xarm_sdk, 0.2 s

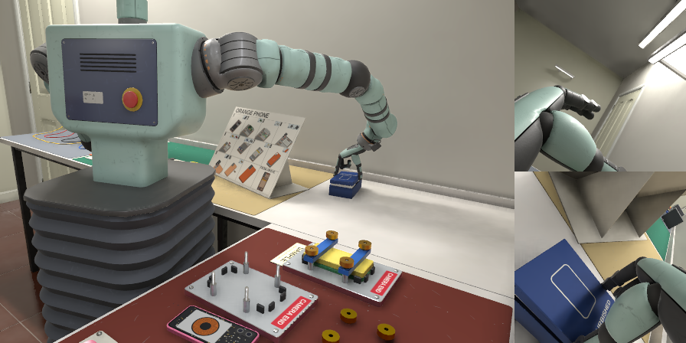R 497 -468 52, 8 -4 -100, 17 98 -3, 49, tips 13 -2 105, 12 81 106, 5 38 53. L 487 327 484, 97 21 11, 24 -87 -44, 81, tips 13 10 103, 18 -89 104, 3 -89 105. Base. Camera -729 -521 386, 92 28 -27, 29 -96 2
right.set_servo_cartesian([496.8, -468.3, 52.5, -178.5, 4.9, 170.2])
right.set_gripper_position(515)
right.move_thumb(12.6, -2.1, 104.9)
right.move_index(12.4, 81.0, 106.2)
right.move_middle(5.4, 37.8, 52.8)
left.set_servo_cartesian([486.5, 326.8, 483.6, -75.7, -63.0, -90.5])
left.set_gripper_position(850)
left.move_thumb(12.7, 10.3, 103.3)
left.move_index(17.8, -89.0, 104.3)
left.move_middle(3.4, -89.5, 105.3)
base.move(0.0, 0.0, 0.0)

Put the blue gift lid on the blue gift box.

right.set_servo_cartesian([496.2, -469.8, 50.5, -179.8, 5.6, 170.1])
right.set_gripper_position(354)
right.move_thumb(13.2, 12.3, 106.2)
right.move_index(12.7, 70.5, 108.1)
right.move_middle(5.4, 37.8, 52.7)
left.set_servo_cartesian([486.8, 326.9, 483.4, -75.7, -63.0, -90.5])
base.move(0.1, -0.1, 0.0)
